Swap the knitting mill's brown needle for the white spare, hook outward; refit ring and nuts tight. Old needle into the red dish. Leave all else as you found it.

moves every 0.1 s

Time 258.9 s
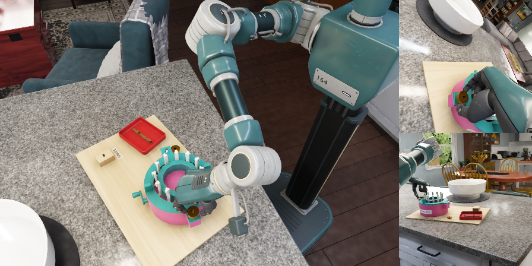C549 R497654327499600507400498507017t514525624i515570625m507544564r490541558l478540552e508581402

R501500501501449497500t501498500m500500506r500501504l501499503
R501500501500448497500m500500506r500500504e478497542
R501499500500447497500m499500505l501498503
R501499500501447497500m500500502r500500502
R500499500501454497500m500500502r500500502l500500502
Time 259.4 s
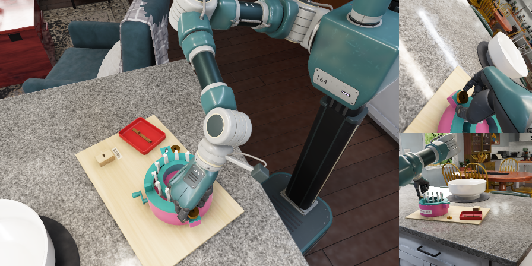C549 R496654327498600507435504424019t515523624i515571625m506543572r490541563l479538557e497581422

R500500499500465497500r500500502
R500500499499479498500r500500502l500500501
R501500499499491500500l500500501
Rr500499501l500500501
R502500500500500500500
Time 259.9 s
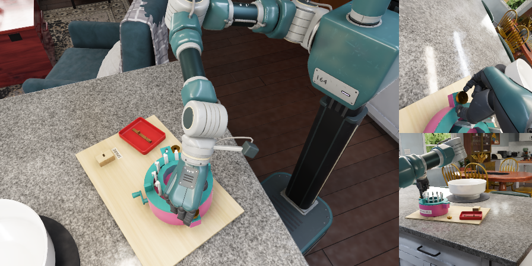C549 R496654327498600506465505407019t515523624i515571625m507543573r490541565l478538559e494585428

Rr500499501l501501501
hold
Rt500504500i500496500
R502499500500501500500
R502499500500502500500i500496500
